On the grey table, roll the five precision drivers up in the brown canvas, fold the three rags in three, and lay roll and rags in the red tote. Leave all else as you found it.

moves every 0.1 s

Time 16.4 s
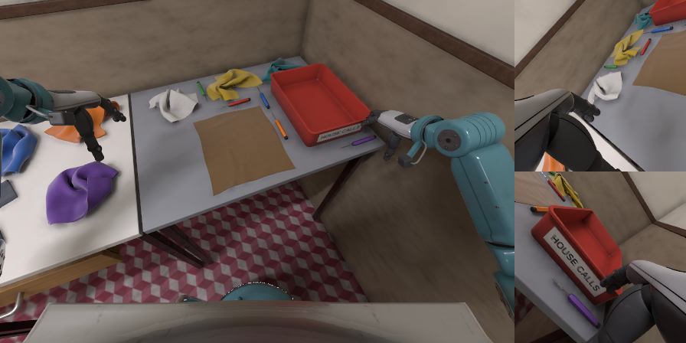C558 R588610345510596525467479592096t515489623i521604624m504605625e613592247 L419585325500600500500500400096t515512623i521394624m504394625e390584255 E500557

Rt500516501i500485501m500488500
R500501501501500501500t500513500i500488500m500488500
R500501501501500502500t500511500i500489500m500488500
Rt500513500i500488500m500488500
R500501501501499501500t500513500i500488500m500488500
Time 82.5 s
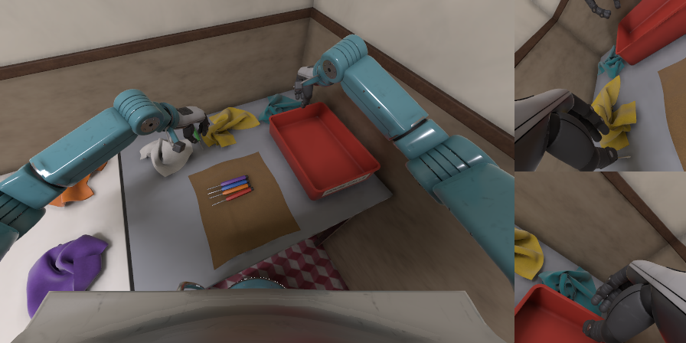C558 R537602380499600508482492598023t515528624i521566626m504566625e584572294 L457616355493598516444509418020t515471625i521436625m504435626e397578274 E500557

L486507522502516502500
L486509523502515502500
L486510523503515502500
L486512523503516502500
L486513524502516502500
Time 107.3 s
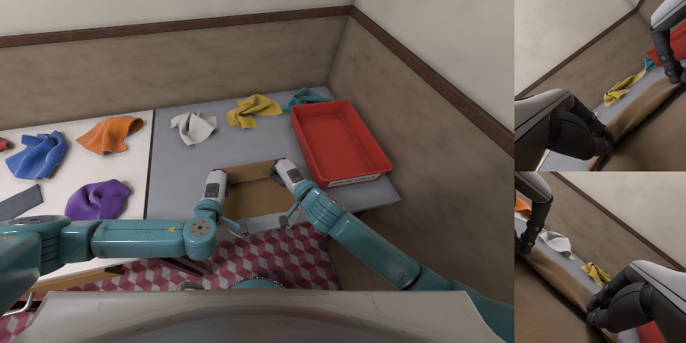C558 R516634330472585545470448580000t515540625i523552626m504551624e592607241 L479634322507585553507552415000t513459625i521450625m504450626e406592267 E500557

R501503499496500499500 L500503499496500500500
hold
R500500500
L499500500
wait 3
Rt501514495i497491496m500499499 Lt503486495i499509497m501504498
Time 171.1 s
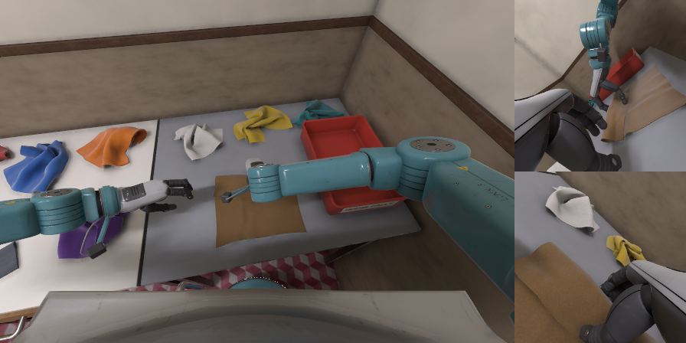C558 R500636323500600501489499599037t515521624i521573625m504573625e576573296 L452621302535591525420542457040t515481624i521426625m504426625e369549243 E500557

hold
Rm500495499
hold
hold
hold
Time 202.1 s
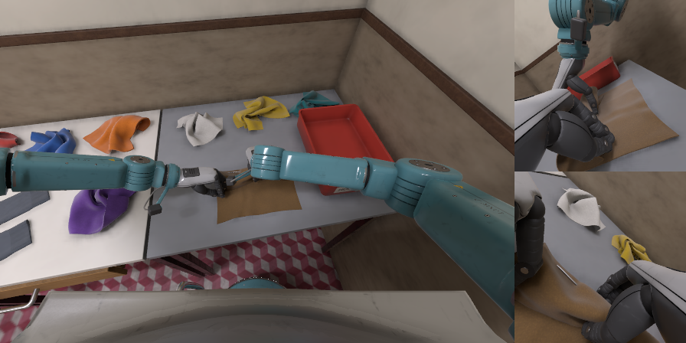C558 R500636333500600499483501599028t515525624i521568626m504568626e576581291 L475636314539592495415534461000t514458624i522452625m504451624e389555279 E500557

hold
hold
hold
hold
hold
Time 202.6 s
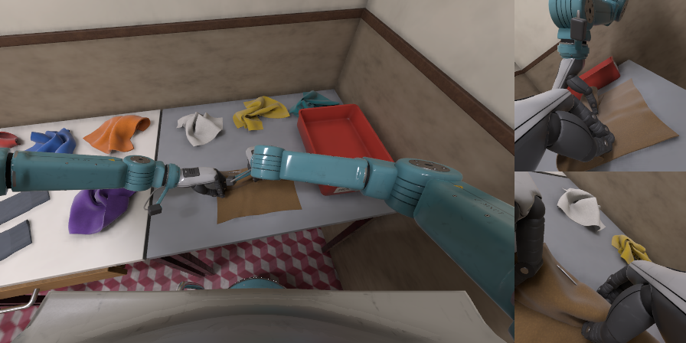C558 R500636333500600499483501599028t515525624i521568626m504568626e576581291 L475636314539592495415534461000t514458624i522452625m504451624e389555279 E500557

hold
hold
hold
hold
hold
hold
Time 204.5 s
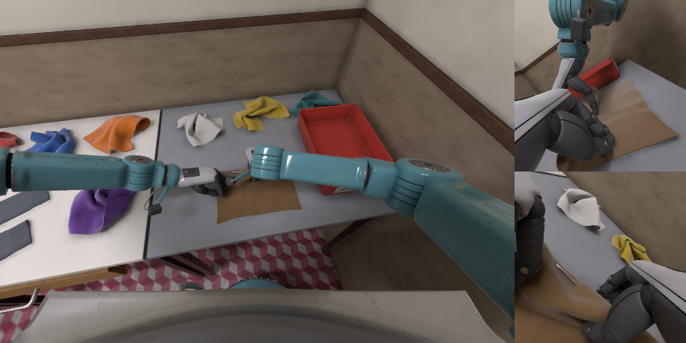C558 R500636333500600499483501599028t515525624i521568626m504568626e576581291 L475636314539592495415534461000t514458624i522452625m504451624e389555279 E500557

hold
L500499500
L499496496501500500500
L498491493502500500500t503488496
L495487492503499500500
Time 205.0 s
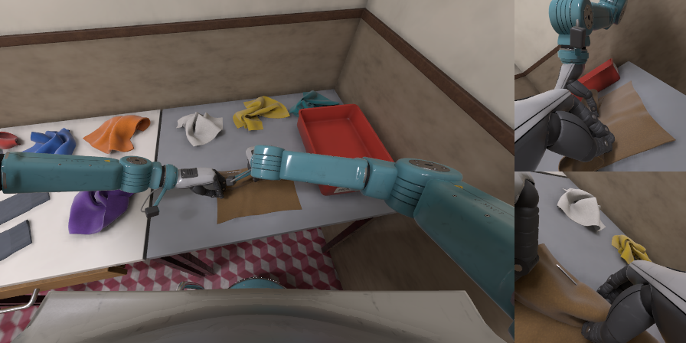C558 R500636333500600499483501599028t515525624i521568626m504568626e576581291 L475633312539592497415535461000t514458624i522452625m504451624e387554278 E500557

L490486493504498500500i498508497
L483484495505498500500
L478483498506497500500
L476485500506497500500
L477488502506497500500
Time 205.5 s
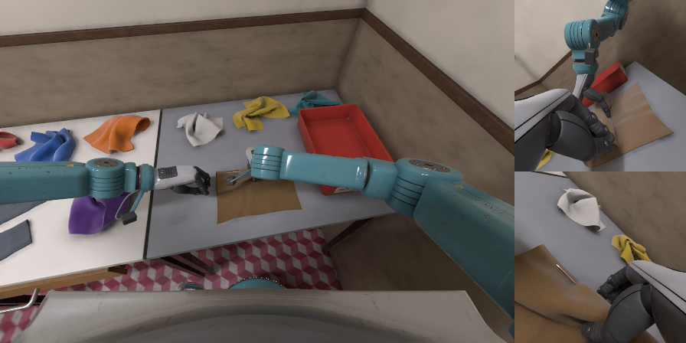C558 R500636333500600499483501599028t515525624i521568626m504568626e576581291 L465625311538592508417539461000t514458624i522452625m504451624e379549267 E500557

L479492505505497501500t501498500i499499500m500499501
L482496508504497501500t501499499i499498500
R500500501501500500500 L483497512504497501500t501499499
R499499502503500500500 L484497515503497500500t501498499
R499499504506500501500e501499501 L484497518503497500500t501496499
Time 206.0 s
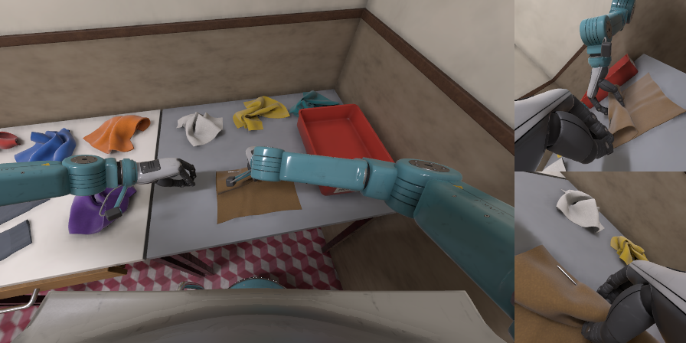C558 R500636333500600502483498599028t515525624i521568626m504568626e576581291 L455622317537591517418541459000t514460624i521452625m504450625e375548261 E500557

R499498506508500501500 L484498522503497501500i500499500m500501500
R500498507509500502500 L485499525503498501500
R499498507510500502500 L487499528503498500500
R499498507510500502500 L489499528502497500500t501497499i501498500m500500499
R498498507510500501500 L490499527502498500500
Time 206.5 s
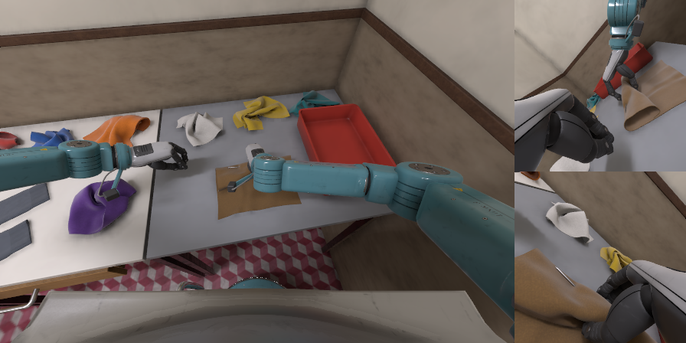C558 R500635338497598519484481597027t515526624i521568626m504568626e577582289 L448621331535591523420542457000t514460624i522452625m504450625e376548263 E500557

R499498507510500501500 L493499523502498500500
R498498507510500502500 L495500518t501496499
R499498508510500502500 L498500510i500499500
R498498508510500502500
R498498508510500502500
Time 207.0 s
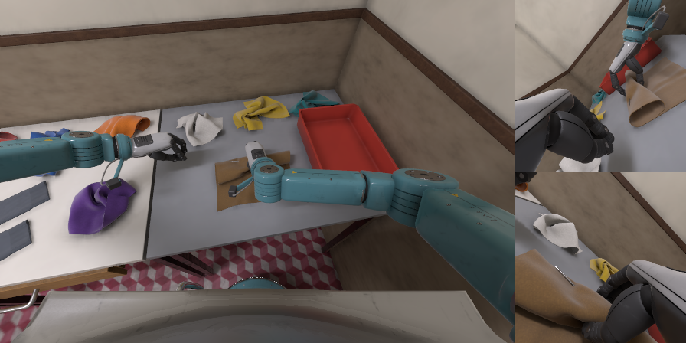C558 R499633342494593536485463592027t515525624i521568626m504568626e577585288 L446621338535590525421543457000t514460624i522452625m504450625e378549267 E500557

R498499508510500502500 Li500498500
R499499508510500502500e498502499
R499499508510500501500
R499499507510500501500
R499500506510500502500
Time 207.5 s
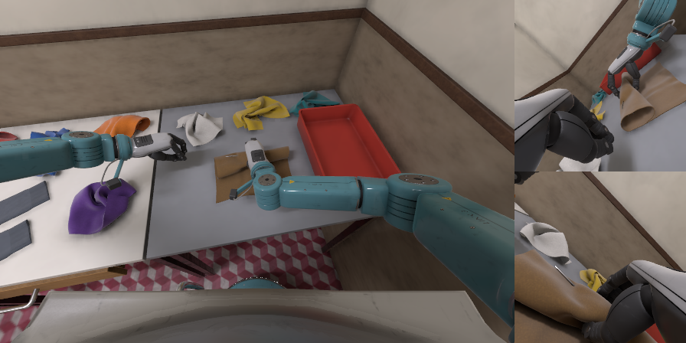C558 R498633347491585553486447583027t515525624i521568626m504568626e576587286 L446621338535590525421543457000t514460624i522452625m504450625e378549267 E500557

R499499506510500502500
R499499507510500502500
R498500506510500501500 Lt500497498
R499500505510500501500 Li501498500
R499500505509500502500 Lm500501500
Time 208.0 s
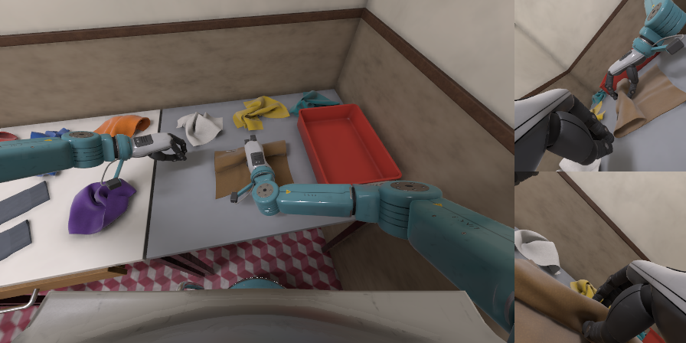C558 R497632351489573567488432572026t515526624i521567626m504567626e573590284 L446621338535590525421543457000t513460624i522452625m504450625e378549267 E500557

R500501505508500502500 Lt501496499
R499501504507500501500 Li500498500
R499500503505500500500 Li500498500
hold
hold
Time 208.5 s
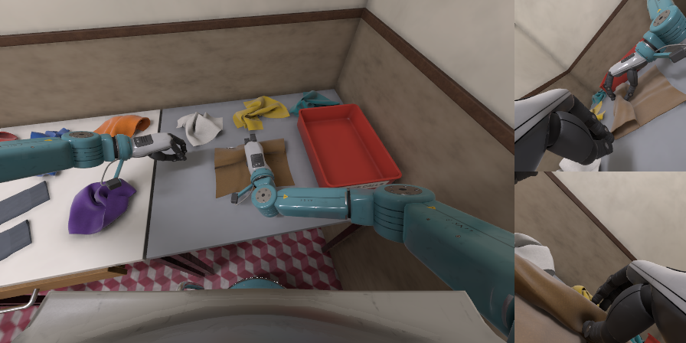C558 R497632353488567573489426566026t515526624i521567626m504567626e571591283 L446621338535590525421543457000t513460624i522452625m504450625e378549267 E500557

hold
hold
hold
hold
R500500501498500500500
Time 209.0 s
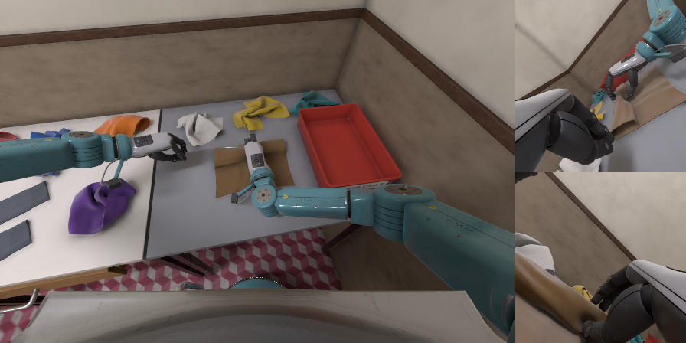C558 R497632353488567573489426566026t515527624i521567626m504567626e571591283 L446621338535590525421543457000t513460624i522452625m504450625e378549267 E500557

R500500502496500500500e501495505
R500499503494500499500t500499501i500501500m500501500
R499499504492500499500t500498501i500502500m500502500
R499498504491500499500t500492501i500507500m500508500
R499498504490500498500t500498500i500502500m500502500
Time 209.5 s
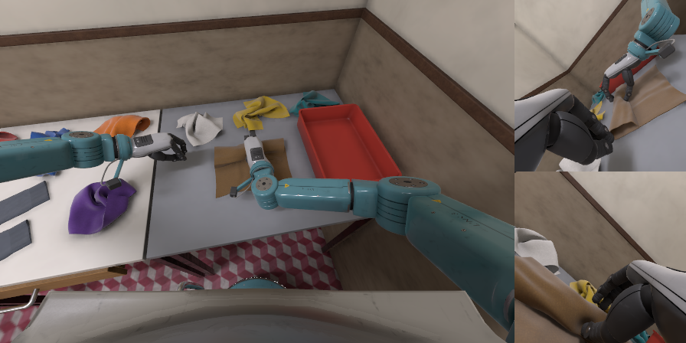C558 R497632354489577563487436576034t515523625i521571626m504572626e572588286 L446621338535590525421543457000t513460624i522452625m504450625e378549267 E500557

R499499505490500498500t500493500i500506500m500506500
R499500505490500498500t500499500i500500499m500500499
R499500505489500499500t500494500i500506500m500506500
R499500505489500499500t500499500i500501500m500501500
R499500506490500498500t500494499i500506500m500506500
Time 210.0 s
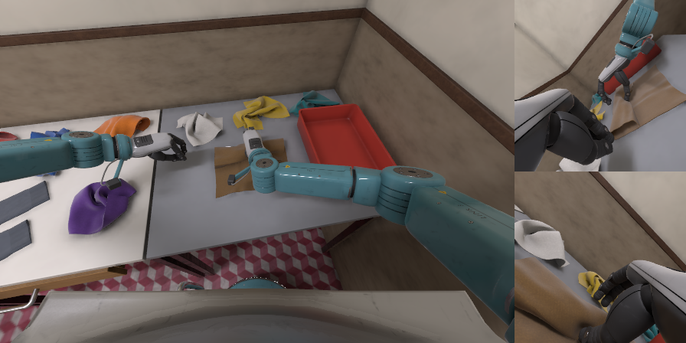C558 R496632356491587549486450586043t515518625i521576626m504576625e572584289 L446621338535590525421543457000t513460624i522452625m504450625e378549267 E500557

R499501505490500498500t501499500i500501500m500501500
R499502504489500498500t501494500i500505500m500505500e496489509
R499502504489500498500t500496500e496488509
R499502504490500498500t500497500 Li501498500
R499501504490500499500
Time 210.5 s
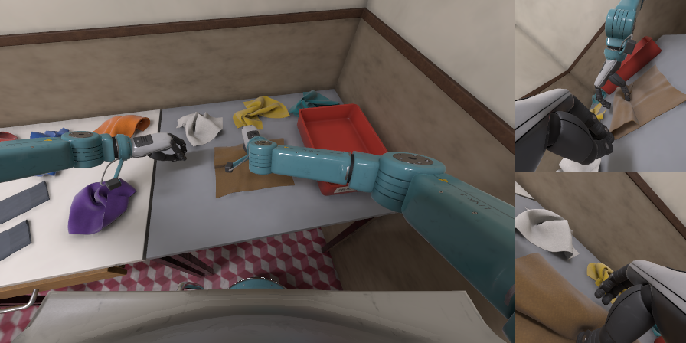C558 R496633358495595530484470594053t515512625i521581626m504581625e569579293 L446621338535590525421543457000t513460624i522452625m504450625e378549267 E500557

R500501504489500499500
R500503503489500498500 Lt500497499
R500503502491500498500
R500502502492500499500
R500502502493500499500
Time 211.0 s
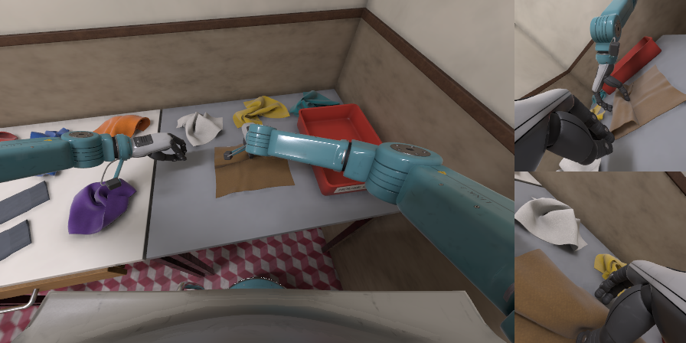C558 R496635358498599513484487598054t515512625i521581626m504581625e566576295 L446621338535590525421543457000t513460624i522452625m504450625e378549267 E500557

R499501501495500499500
hold
R500500500499500500500
hold
hold
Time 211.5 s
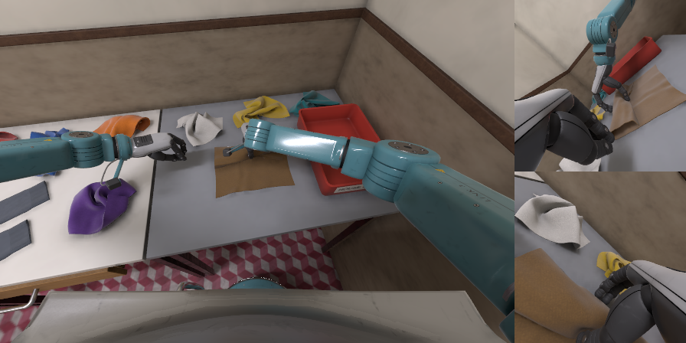C558 R496635358498600509483491598054t515512625i521581626m504581625e564575296 L446621338535590525421543457000t513460624i522452625m504450625e378549267 E500557

Lt501496499i500498500
R501500499502500500500t500505500i500495500m500495500
R501500498504500500500i500497500m500498500 Li500498500
R501500496506500501500t500503500i500498500m500498500
R501500496506500501500i500499500m500499500
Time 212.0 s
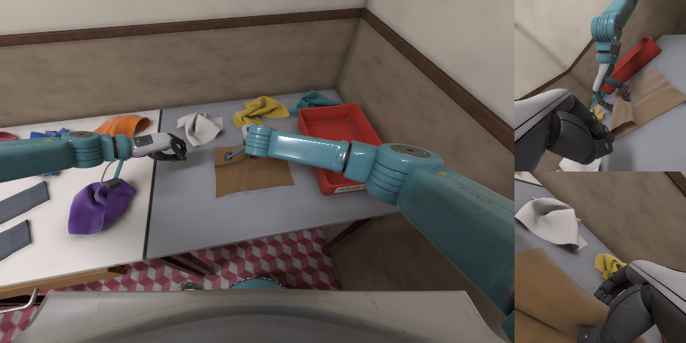C558 R496635358497599515484484597047t515516625i521578626m504578625e566576295 L446621338535590525421543457000t513460624i522452625m504450625e378549267 E500557

R501500497506500501500t500504500i500497500m500498500
R500500498506500501500e505502498
R500499498507500501500t500504499i500497499m500498499
R500498498507500501500t500504499i500497499m500497499
R501499497506500501500i500497500m500497500
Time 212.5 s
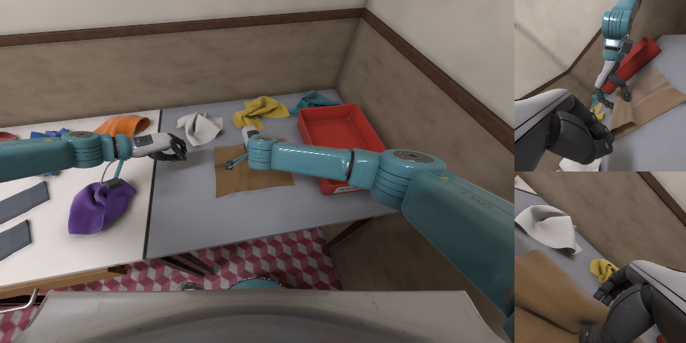C558 R496634357496596527484473595039t515520624i521574625m504575625e569578293 L446621338535590525421543457000t513460624i522452625m504450625e378549267 E500557

R501500498506500501500
R500500498507500501500
R500499498507500501500t500502500i500498500m500499500
R500499497506500501500m500498500
R500500497506500501500t500503500
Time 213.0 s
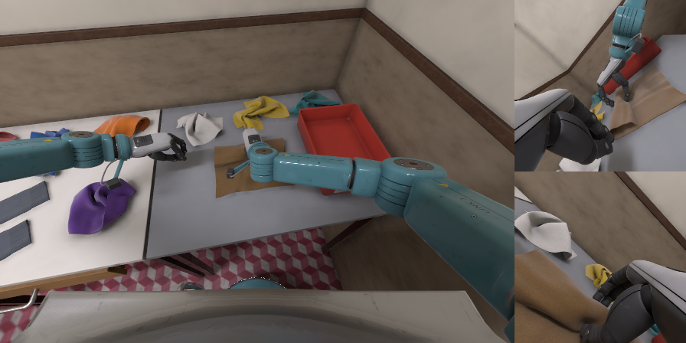C558 R496634356494592538485462591035t515522624i521571625m504572625e571581291 L446621338535590525421543457000t513460624i522452625m504450625e378549267 E500557

R501500497507500501500i500498500
R501500497507500501500t500502500m500499500 Lt500497499i501498500
R501500497506500501500t500502500i500498500m500498500
R500500498506500501500t500502500
R500500498505500501500t500502500i500498500
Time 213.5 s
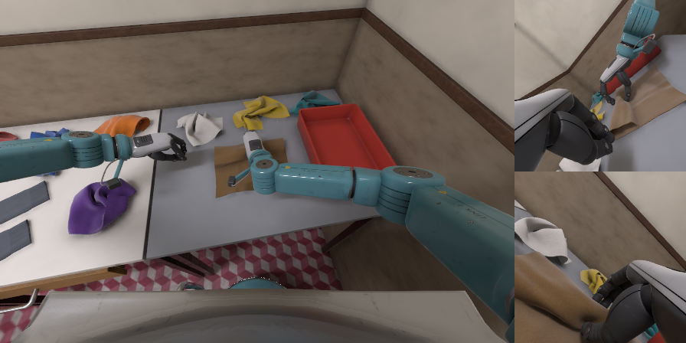C558 R496633355492587548485451586030t515525624i521569625m504570625e572584289 L446621338535590525421543457000t513460624i522452625m504450625e378549267 E500557

Rm500499500
Rm500499500
Lt501497499
hold
Rm500499500
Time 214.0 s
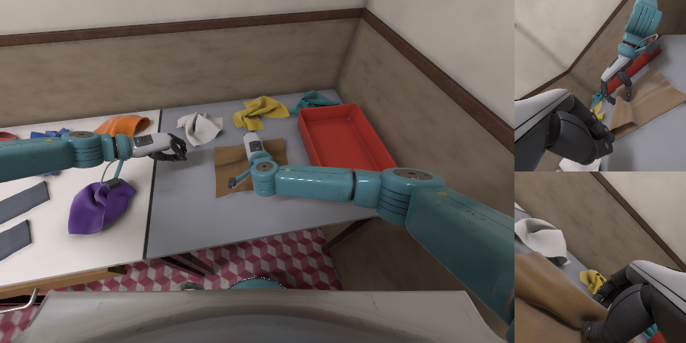C558 R496633355492587549486450585028t515525624i521568625m504569625e572585288 L446621338535590525421543457000t513460624i522452625m504450625e378549267 E500557

Li500498500
Rt500499500
R500500500498500500500i500501500
R500501500496500499500m500501500
R500501501496500499500i500502500e499494504
R500501500496500499500i500499500m499500500
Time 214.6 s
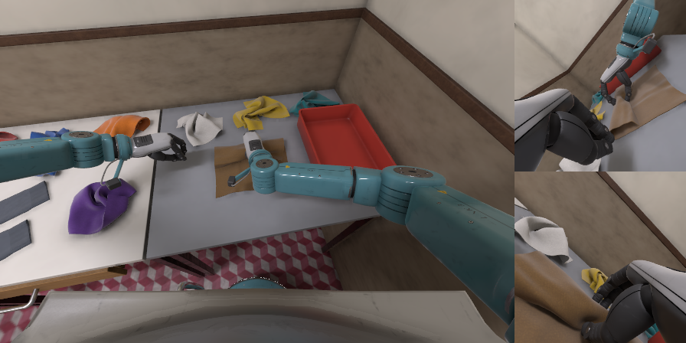C558 R496634355492589546485454587030t515524624i521569625m504569625e572584289 L446621338535590525421543457000t513460624i522452625m504450625e378549267 E500557

R500500499497500500500i500501500
R500500499498500500500t500499500
Rt500504500i500498500m500499500
R500500499t500505499i500496499
R500500498
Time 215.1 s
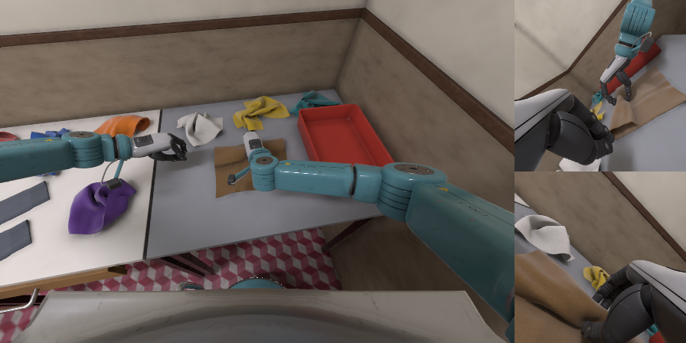C558 R496634354493590543485456589028t515526624i521568625m504568625e572583290 L446621338535590525421543457000t513460624i522452625m504450625e378549267 E500557

R501501497502500500500t500503500m500498500
R501501496503500501500t500502500i500498500
R501501495503500501500
R501500494503500500500t500502500i500497500
R501501494502500500500m500498500
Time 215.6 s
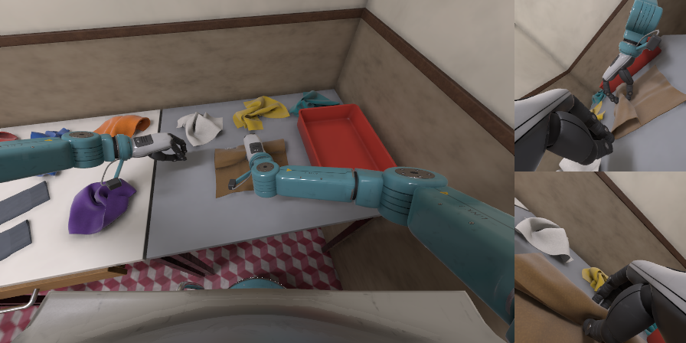C558 R497634352492588547485452587022t515529624i521566625m504567625e573585288 L446621338535590525421543457000t513460624i522452625m504450625e378549267 E500557

R501501494t500503500
R501501494
R501501496t500501500
hold
hold
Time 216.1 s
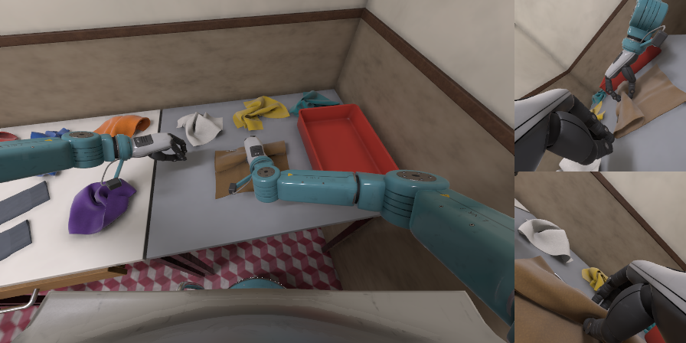C558 R497634350492588548486452586021t515530624i521566625m504567626e574586287 L446621338535590525421543457000t513460624i522452625m504450625e378549267 E500557

Rt500499500i500498500
hold
R501501498498500500500t500499500i500499500m500499500
R501500497496500499500t500498500i500501500m500501500
R501500496495500499500t500497500i500502500m500502500 Li500497500
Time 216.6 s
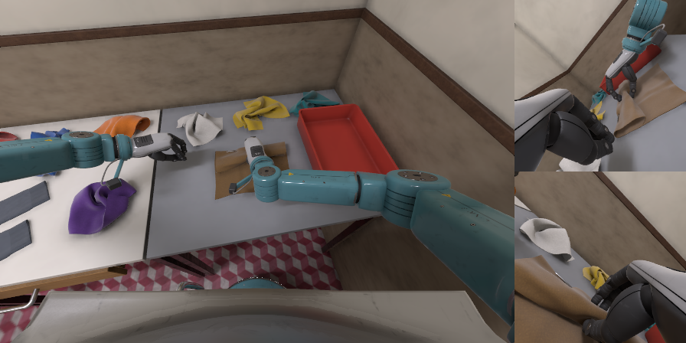C558 R497634349492589545485454588024t515528624i521566626m504567626e574585288 L446621338535590525421543457000t513460624i522452625m504450625e378549267 E500557

R500499496495500499500t500497500i500503499m500503499
R500499496496500499500t500497500i500503499
R500499496496500499500t500497500i500503500m501502500 Li501498500
R501499495495500499500t500498500 Li501498500
R502499495495500499500t500498500m500502500
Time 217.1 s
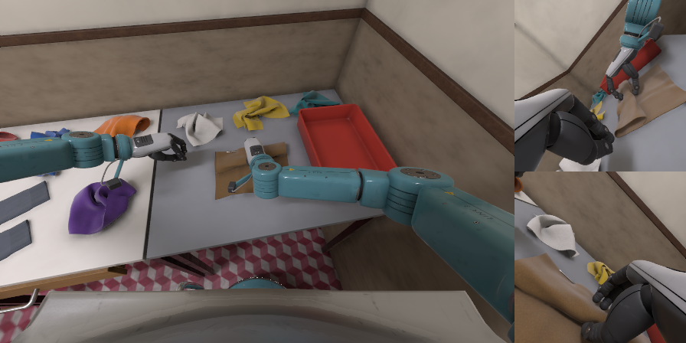C558 R498634347494592538485461591031t515524624i521570625m504570625e575584288 L446621338535590525421543457000t513460624i522452625m504450625e378549267 E500557

R501499495495500500500e502495504
R501499494495500500500t500498500i500501500
R501499493495500499500m500501500
R501499493495500499500t500498500i500502500m500502500
R502499493495500499500m500501500
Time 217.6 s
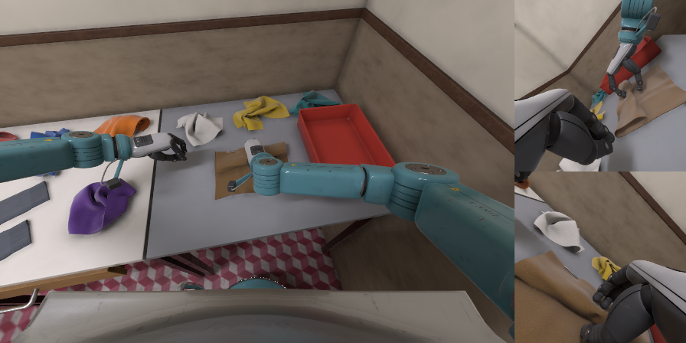C558 R498633343495596529484471594035t515522624i521572625m504572625e576582290 L446621338535590525421543457000t513460624i522452625m504450625e378549267 E500557

R502499493495500499500t500498500i500502500m500502500
R501499492495500499500
R501499492496500499500
R501499495
R500500498499500500500
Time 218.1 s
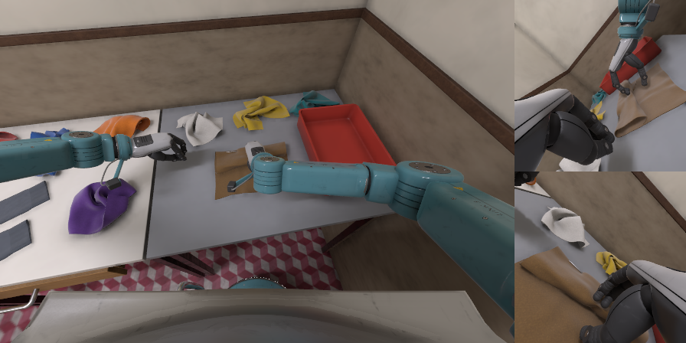C558 R499633339496597522484477596039t515520624i521574625m504574625e577582290 L446621338535590525421543457000t513460624i522452625m504450625e378549267 E500557

R500500500
hold
hold
R500498501498500500500
R499495502495500499500
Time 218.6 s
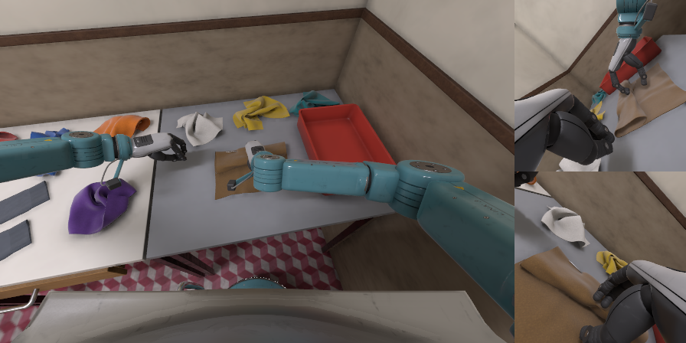C558 R499632339496598521484479596039t515520624i521574625m504574625e577582290 L446621338535590525421543457000t513460624i522452625m504450625e378549267 E500557

R499493504493500499500
R498493506491500498500
R498493508490500498500
R498493510489500498500
R498494514489500499500
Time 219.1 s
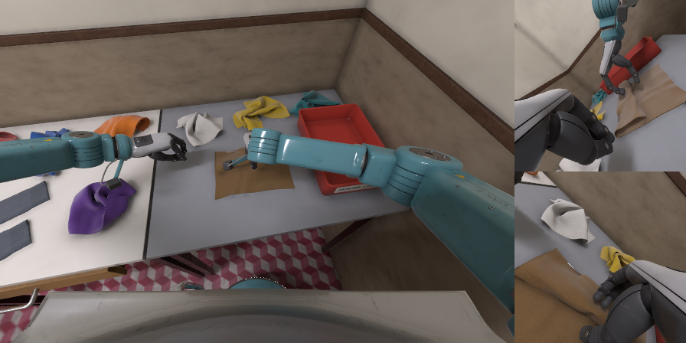C558 R499629342500600504483496599039t515520624i521574625m504574625e574577294 L446621338535590525421543457000t513460624i522452625m504450625e378549267 E500557

R497496517490500499500e486486510 Li500498500
R496497519490500498500 Lt501496499
R497498520491500498500
R497500517493500499500
R498503513495500499500
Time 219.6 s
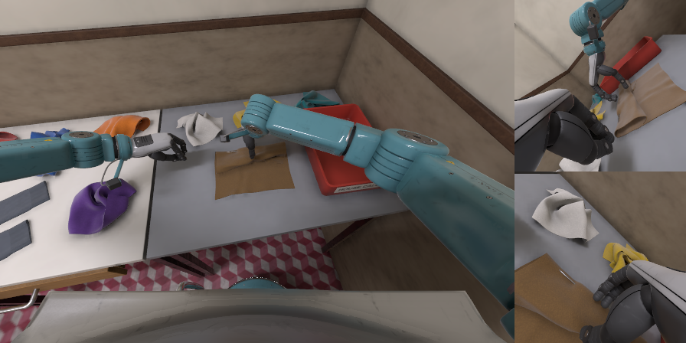C558 R497628351503599486483515598039t515520624i521574625m504574625e565571298 L446621338535590525421543457000t513460624i522452625m504450625e378549267 E500557

R498505509496500500500
R499506506498500500500
R500506503
R500505501
R500503499 Lt500497499
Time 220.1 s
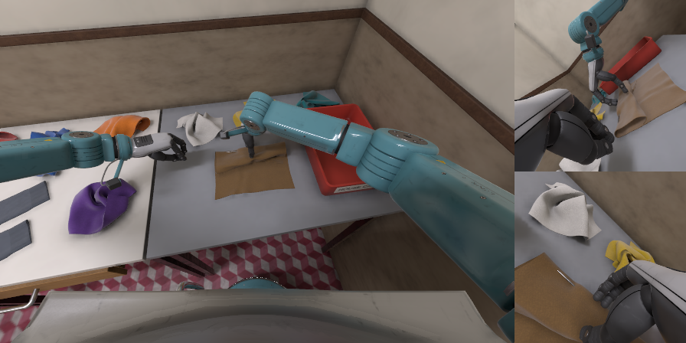C558 R496631353503598483483517597039t515520624i521574625m504574625e561571298 L446621338535590525421543457000t513460624i522452625m504450625e378549267 E500557

R500502498 Li501498500
R501501496
R501501494 Li500497500
R502501493
R502500492
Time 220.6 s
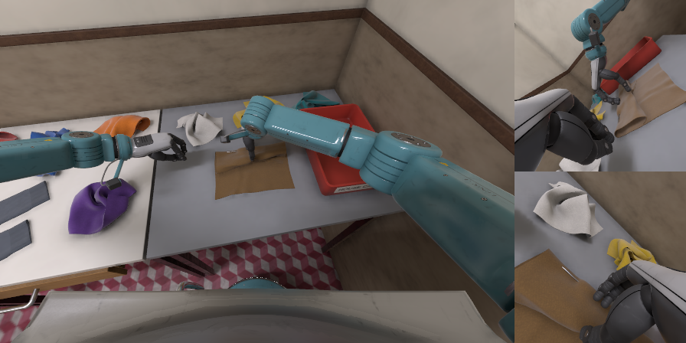C558 R497631350503599483483517597039t515520624i521574625m504574625e563572297 L446621338535590525421543457000t513460624i522452625m504450625e378549267 E500557

R501500493 Li501498500
R501500493 Li501498500
R501500493
R501500493
R501500493
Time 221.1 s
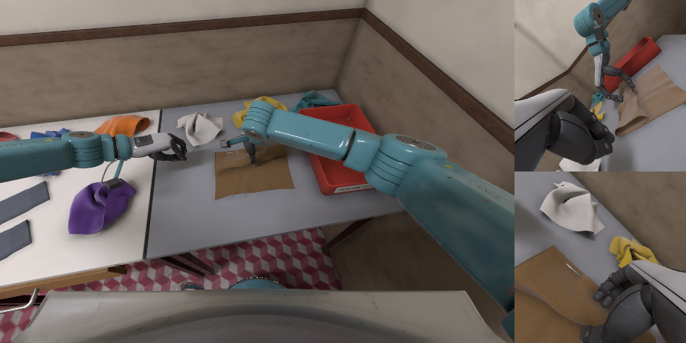C558 R498631347503599483483517597039t515520624i521574625m504574625e565573297 L446621338535590525421543457000t513460624i522452625m504450625e378549267 E500557

R502501492m500499500
R501501492501500500500
R501500492
R502500492
R502500493500500500500e505499500
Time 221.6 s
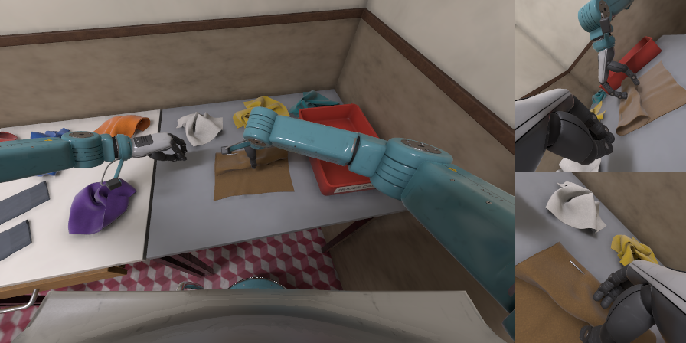C558 R498631343503599484484516597039t515520624i521574625m504574625e568574296 L446621338535590525421543457000t513460624i522452625m504450625e378549267 E500557

R501500496e503498501
Ri500499500 Lt501496499
Li500498500
R500500500
Li500498500
R500502500501500500500
